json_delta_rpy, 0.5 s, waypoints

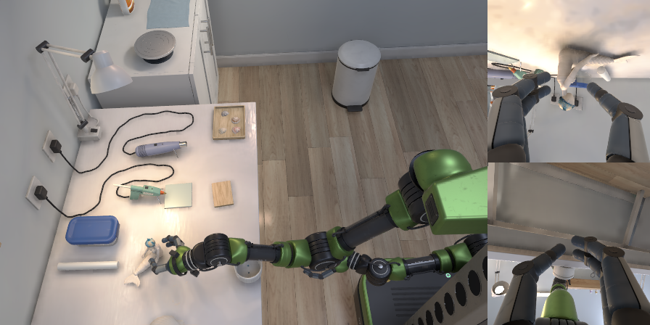R 56 509 658, -11 94 -31, -94 -20 -27, 9, tips 0 -14 145, 12 12 146, -12 12 146. L 54 986 833, 48 71 -52, -83 56 0, 55, tips 0 37 145, 12 -35 146, -12 -35 146. Camera -463 649 2061, 57 5 -82, 0 -100 -6

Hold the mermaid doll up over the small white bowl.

{"right": {"position": {"x": -0.1, "y": -0.1, "z": -0.2}, "thumb": {"thumb_x": 0.0, "thumb_y": -0.2, "thumb_z": 0.1}, "index": {"index_x": 0.0, "index_y": -0.2, "index_z": 0.6}, "middle": {"middle_x": 0.0, "middle_y": -0.2, "middle_z": 0.6}}, "left": {"position": {"x": 17.8, "y": 23.4, "z": -18.9}, "rotation": {"roll": -0.1, "pitch": 0.0, "yaw": 0.6}, "grip": 0.44, "thumb": {"thumb_x": 0.0, "thumb_y": 0.0, "thumb_z": -0.4}, "index": {"index_x": 0.0, "index_y": -0.3, "index_z": 0.0}, "middle": {"middle_x": 0.0, "middle_y": -0.3, "middle_z": 0.0}}}
